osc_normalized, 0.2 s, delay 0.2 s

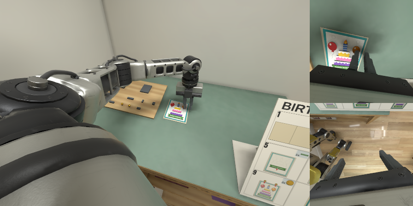R 319 -271 1037, 0 0 -100, 71 -71 0, 100. L 510 295 871, -5 -16 -99, 53 -84 11, 16. Base. Head 49 44. Camera 94 62 1324, 47 55 -69, 75 -66 0

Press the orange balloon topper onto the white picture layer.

[0.000, 0.000, 0.000, 0.000, 0.000, 0.000, -0.81, -0.035, 0.033, 0.057, 0.002, -0.008, 0.000, 0.53, 0.000, 0.000, 0.000, 0.000, 0.000]
